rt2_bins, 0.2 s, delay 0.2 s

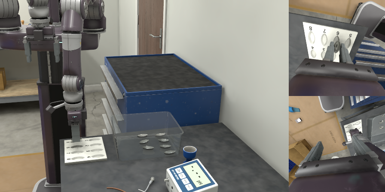R 347 39 349, 0 0 -100, 0 100 0, 94. L 429 153 54, 0 0 -100, -99 -14 0, 21. Camera 1589 319 658, -93 8 -35, 8 100 1

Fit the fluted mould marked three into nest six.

0 128 128 128 128 128 128 0 129 128 123 128 128 128 210
